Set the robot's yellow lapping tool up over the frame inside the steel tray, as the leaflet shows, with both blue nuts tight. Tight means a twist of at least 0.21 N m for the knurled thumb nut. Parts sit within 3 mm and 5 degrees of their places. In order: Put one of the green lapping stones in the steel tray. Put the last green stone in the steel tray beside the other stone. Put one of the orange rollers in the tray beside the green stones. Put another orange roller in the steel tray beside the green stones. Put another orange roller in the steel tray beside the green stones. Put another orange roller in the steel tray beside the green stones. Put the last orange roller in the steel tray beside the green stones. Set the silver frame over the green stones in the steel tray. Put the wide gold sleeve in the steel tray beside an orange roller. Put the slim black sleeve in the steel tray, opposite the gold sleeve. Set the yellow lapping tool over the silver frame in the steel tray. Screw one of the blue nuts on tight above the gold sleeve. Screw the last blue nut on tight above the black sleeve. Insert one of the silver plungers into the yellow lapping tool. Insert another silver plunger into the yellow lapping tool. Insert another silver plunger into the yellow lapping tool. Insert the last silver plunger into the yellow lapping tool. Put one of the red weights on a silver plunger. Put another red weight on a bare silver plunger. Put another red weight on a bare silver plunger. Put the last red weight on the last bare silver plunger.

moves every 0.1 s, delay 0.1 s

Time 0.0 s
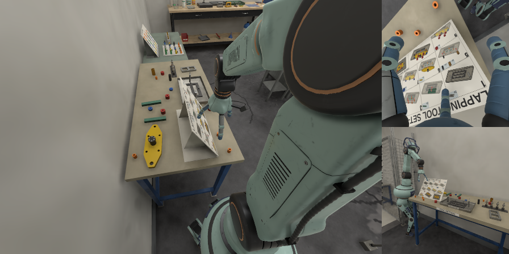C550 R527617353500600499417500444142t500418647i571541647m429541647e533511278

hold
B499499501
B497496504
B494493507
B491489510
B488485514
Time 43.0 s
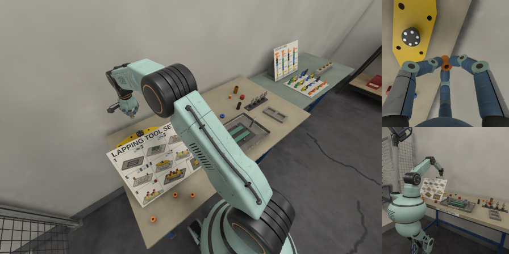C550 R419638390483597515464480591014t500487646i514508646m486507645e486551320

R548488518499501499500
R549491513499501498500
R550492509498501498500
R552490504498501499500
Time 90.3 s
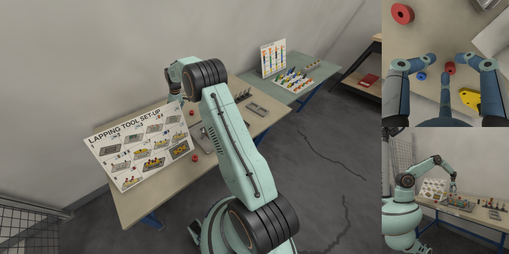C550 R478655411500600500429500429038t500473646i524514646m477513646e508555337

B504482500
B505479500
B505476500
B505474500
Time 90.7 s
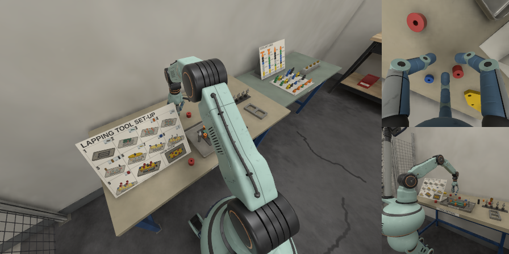C550 R478655411500600500429500429038t500473646i524514646m477513646e508555337

B506472500
B506470499
B507467499
B507466500
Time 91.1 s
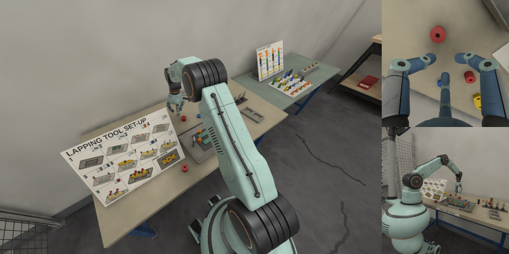C550 R478655411500600500429500429038t500473646i524514646m477513646e508555337

B507464500
B508463500
B508462500
B508462500
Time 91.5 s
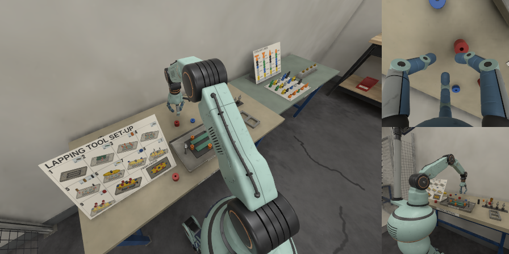C550 R478655411500600500429500429038t500473646i524514646m477513646e508555338

B508461500
B508462500
B508462499
B507463499
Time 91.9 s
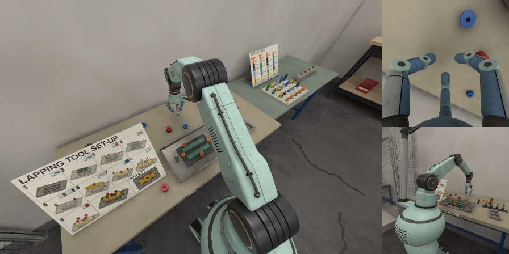C550 R478655411500600500429500429038t500473646i524514646m477513646e507555337

B507464500
B507464500
B507466500
B507469500
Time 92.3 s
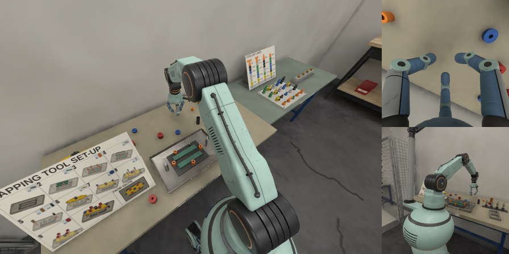C550 R478655411500600500429500429038t500473646i524514646m477513646e508555338

B507470500
B506472500
B505474500
B504478500
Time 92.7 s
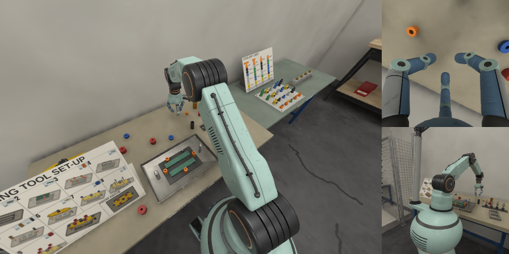C550 R478655411500600500429500429038t500473646i524514646m477513646e508555337

B504481500
B504484500
B503487500
B502490500
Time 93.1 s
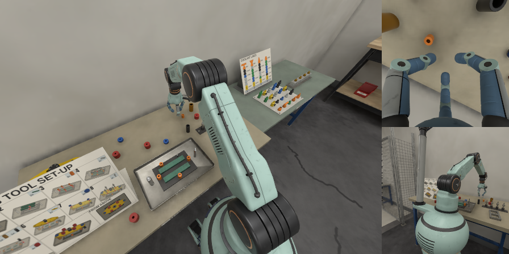C550 R478655411500600500429500429038t500473646i524514646m477513646e507555337

B501493500
hold
hold
hold
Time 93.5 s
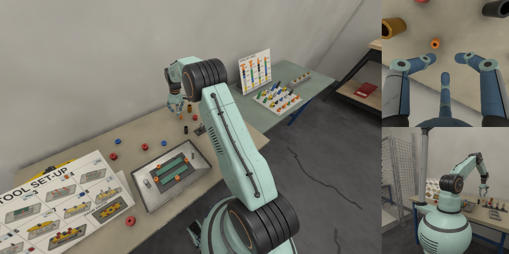C550 R478655411500600500429500429038t500473646i524514646m477513646e507555337

R503507503t500501500i499499500m501500500
R508515507t500504499i496498499m504498499
R510521509t500503500i497498500m503498500
R510522509t500503499i496498499m503498499
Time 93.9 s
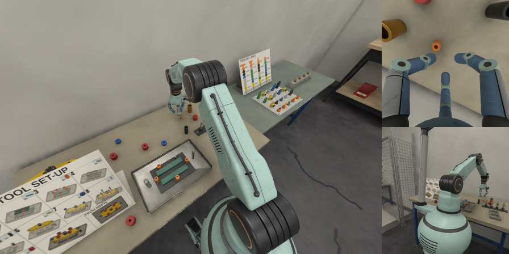C550 R479658412500600500430500429036t500474646i523513646m477513646e508558339

R508521508t500501501i499500501m501499501
R506519505t500503499i496498499m504498499
R503515503t500499501i501501501m499501501
R501511501t500499501i501500501m499500501
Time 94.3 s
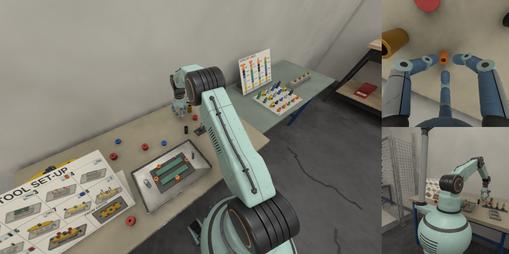C550 R483666415500600500429500429031t500477646i520512646m480512646e509564343

Rt500499501
R500502500
hold
hold
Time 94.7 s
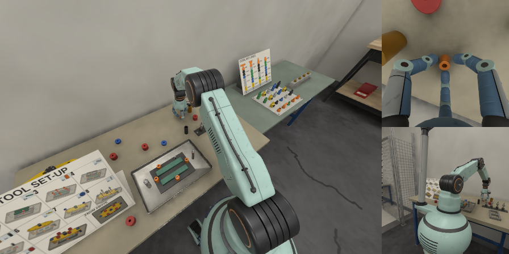C550 R483670416500600500429500429032t500477647i521512647m479511647e509566343

Rt500506500i495497500m505498500
hold
Rt500506500i495497500m505497500
Rt500506500i494497500m505497500
Rt500506500i495497500m505497500
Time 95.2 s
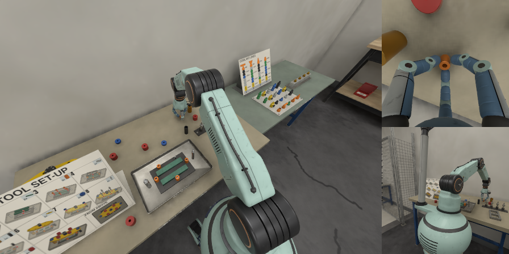C550 R483670416500600500429500429022t500482647i517509647m483510647e509566343

Rt500506500i494497500m505497500
Rt500503498i495497497m505497497
Rt500507496i490494494m510494494
Rt500511493i486492490m515492490
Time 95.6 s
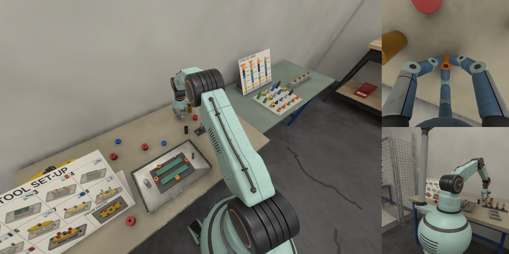C550 R483670416500600500429500429016t500485648i514508648m486508648e509565343

Ri486492491
Rm514492492
hold
Ri487492493
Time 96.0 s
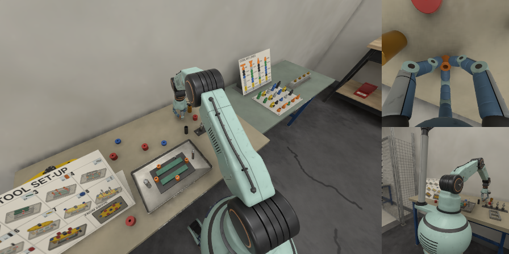C550 R483670416500600500429500429014t500486646i513507646m487508646e509566343

hold
hold
hold
hold
R501500500
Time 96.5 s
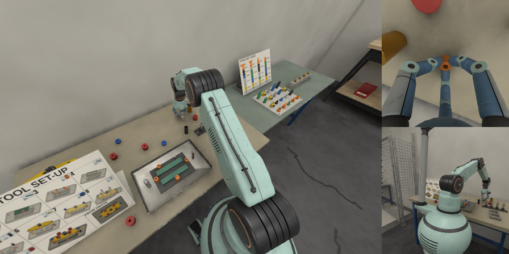C550 R483670416500600500429500429014t500486646i513507646m486508646e509566343

hold
hold
hold
R500491499
R500482497
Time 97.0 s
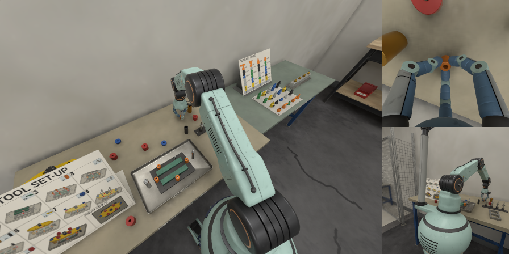C550 R483670416500600500429500429014t500486646i513507646m486508646e509565343

R500476491
R499473484
R498475472
R497481460
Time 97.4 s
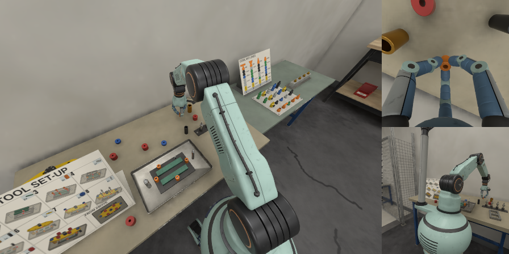C550 R483659410500600501429500429014t500486646i513507646m486508646e510557339

R497488453
R497494451
R497498449
R497500450499499500500
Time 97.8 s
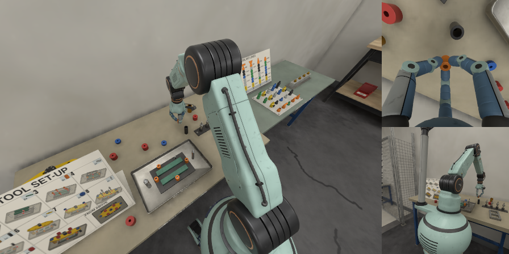C550 R482654390500600501429501429014t500486646i513507646m486508646e510541327

R497500450
R497500450
R497500450
R497500451
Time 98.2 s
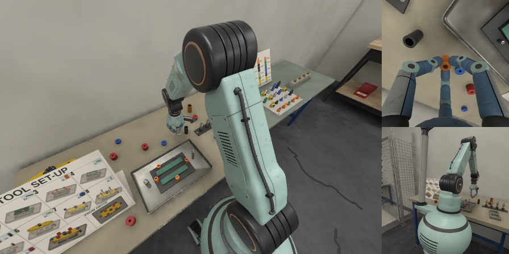C550 R480654367500600501430501429014t500486646i513507646m486508646e510530315

R497501453
R497502457
R498503463
R498505468
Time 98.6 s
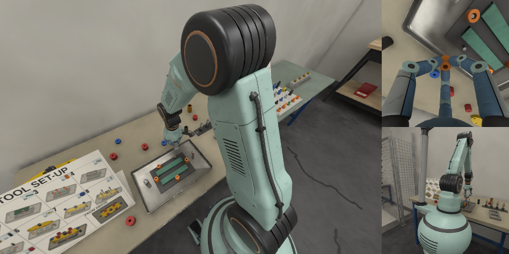C550 R479655347500600501430501429014t500486646i513507646m486508646e511524304

R499508477
R499510484
R499507491
hold
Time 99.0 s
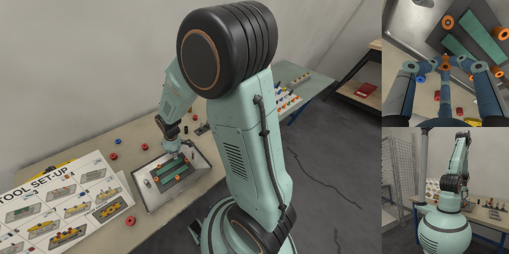C550 R478659337500600501430501429014t500486646i513507646m486508646e510523301

hold
hold
R501504502
R502507503500500499500
R501507502501500499500
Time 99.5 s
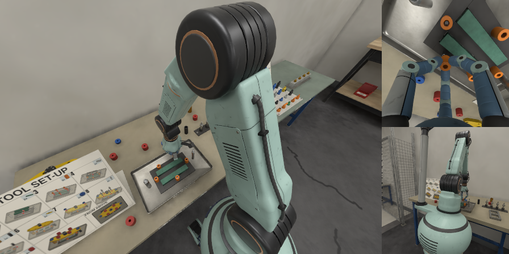C550 R478659338500600500430500429014t500486646i513507646m486508646e509523302

R500505501
R500504500
R500504500
R500505500
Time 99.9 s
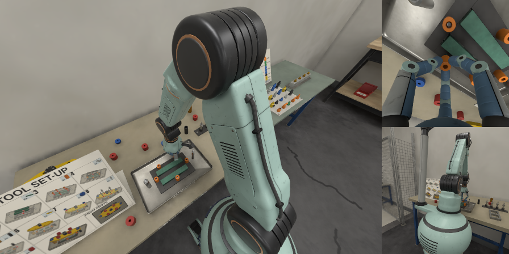C550 R479662338501600501430502429014t500486646i513507646m486508646e508525303

R500506500
R500507500
R500508500
R500506500
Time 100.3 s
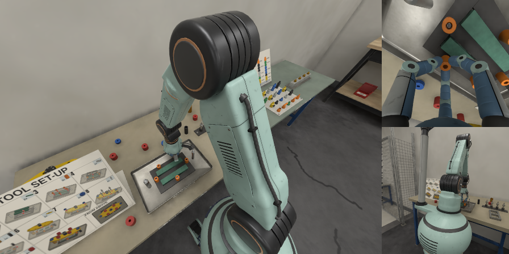C550 R479665338501600501430502429014t500486646i513507646m486508646e506526305

R500504500
R500502500
hold
hold
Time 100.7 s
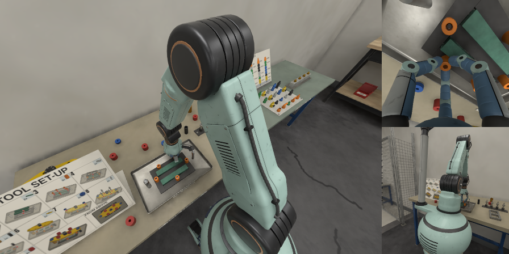C550 R479666338501600501430502429015t500485647i513508647m486508647e505527306

Rt500505498i493497497m507495497
Rt500501500i499500500m501500500
Rt500498500i502501500m498501500
Rt500496500i504502500m497502500
Rt500491499i507504499m493504499
Rt500491500i507504500m493504500
Rt500494500i504503500m496503500
Rt500498500m499501500
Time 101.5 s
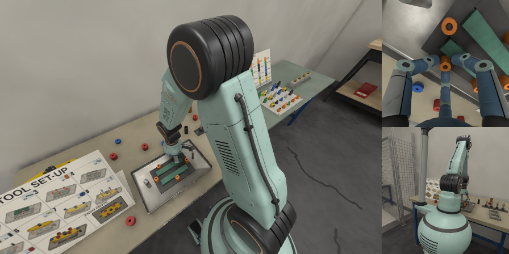C550 R479667338501600501430502429029t500478646i519511646m481511646e505527306

hold
hold
R500491500t500488500i511506500m489506500
R501480500t500476500i521512500m479512500
R504473501t500466500i530517500m470517500
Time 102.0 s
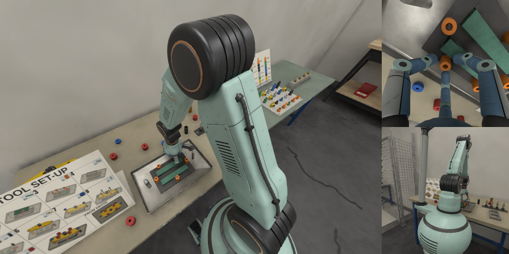C550 R479665338501600501430502429036t500474646i522513646m478513646e506526305

R508469503t500466500i534519500m466519500
R518467507499501500500
R530470511t500485500
R539480514500501500500m495503499
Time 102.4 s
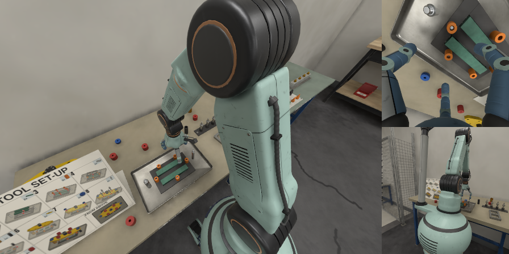C550 R482653339501600501430501429107t500438647i553531648m447531648e515519297

R544488516t500496500
R546495517500501499500
R546499517
R546500517500501499500
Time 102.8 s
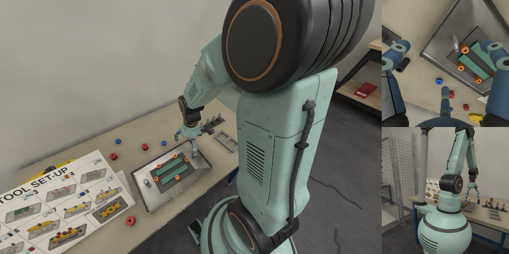C550 R501645346500600501429500430128t500428647i562536647m438536647e524516294

R547501518500501499500
R548501518500501499500
R547501517500501499500
R547504517500501499500
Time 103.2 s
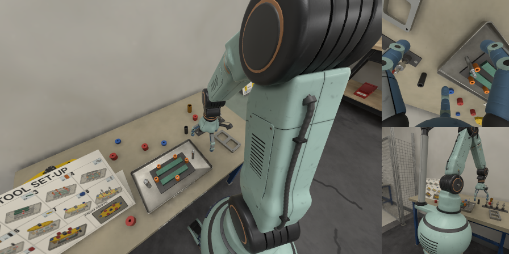C550 R522645354499600500428500431128t500428647i562536647m438536647e529516297

R546507517500501499500
R542513516
R536520514
R526526510500501499500
